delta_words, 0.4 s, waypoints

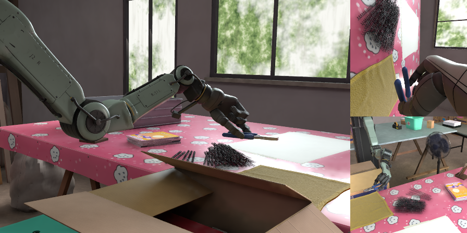R 218 214 1186, 65 65 -40, 52 0 85, 28, tips 19 23 149, 20 86 150, 8 54 75, -14 51 67. Camera 363, 0 14 99, 100 -2 0

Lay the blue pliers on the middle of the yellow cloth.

R right 71 down 49 near 44 tipaway 1 cw 4 tipleft 1 close 16t501521496i503480496m500499501r500500500
